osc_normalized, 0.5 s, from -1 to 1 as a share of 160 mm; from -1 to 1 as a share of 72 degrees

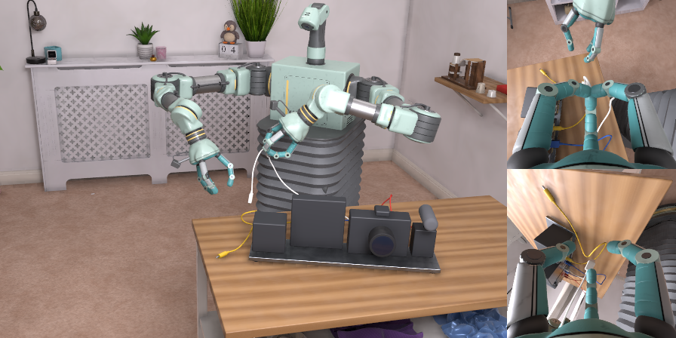R 564 -93 135, 8 51 -86, -96 -18 -20, 55, tips 0 -36 147, 31 17 147, -30 17 147. L 489 27 247, 25 -66 -71, -63 -66 40, 0, tips 0 7 133, 7 -4 132, -7 -5 133. Base. Camera 2039 725 854, -84 -40 -36, -44 90 2

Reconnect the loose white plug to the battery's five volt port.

[-0.281, 0.177, 0.062, 0.104, 0.051, -0.051, 0.22, 0.000, 0.000, 0.000, 0.000, 0.000, 0.000, 0.000, 0.000, 0.000, 0.000, 0.000, 0.000, 0.000, 0.000, 0.000, 0.84, 0.000, 0.000, 0.000, 0.000, 0.000, 0.000, 0.000, 0.000, 0.000, 0.000, 0.000, 0.000]
